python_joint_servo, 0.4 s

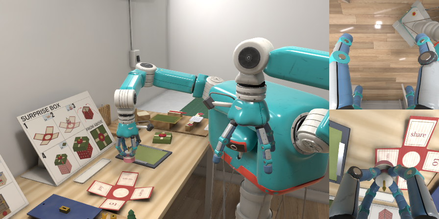R joints 95 54 -83 99 101 -83 48, 473 -180 123, -1 0 -100, 96 27 -1, 23, tips 0 -18 122, 18 0 122, 0 18 122, -18 0 122. L joints 140 91 -102 119 -51 98 -37, 323 312 326, 0 0 -100, 0 -100 0, 126, tips 0 73 123, 73 0 123, 0 -73 123, -73 0 123. Torso joints 369. Base. Camera 689 766 613, -34 -89 -31, -93 36 -1
right.servo_j([1.666, 0.944, -1.445, 1.734, 1.768, -1.451, 0.835])
right.gripper.move(0.023)
right.move_thumb(0.000, -0.018, 0.122)
right.move_index(0.018, 0.000, 0.122)
right.move_middle(0.000, 0.018, 0.122)
right.move_ring(-0.018, 0.000, 0.122)
left.servo_j([2.437, 1.582, -1.786, 2.077, -0.887, 1.710, -0.640])
left.gripper.move(0.126)
left.move_thumb(0.000, 0.073, 0.123)
left.move_index(0.073, 0.000, 0.123)
left.move_middle(0.000, -0.073, 0.123)
left.move_ring(-0.073, 0.000, 0.123)
torso.move(0.369)
base.move(0.000, 0.000, 0.000)

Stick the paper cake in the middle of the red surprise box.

right.servo_j([1.627, 0.652, -1.478, 1.396, 1.702, -1.401, 0.833])
right.gripper.move(0.008)
right.move_thumb(0.000, -0.007, 0.117)
right.move_index(0.002, 0.000, 0.114)
right.move_middle(0.000, 0.001, 0.113)
right.move_ring(-0.001, 0.000, 0.113)
left.servo_j([2.438, 1.582, -1.785, 2.077, -0.886, 1.711, -0.639])
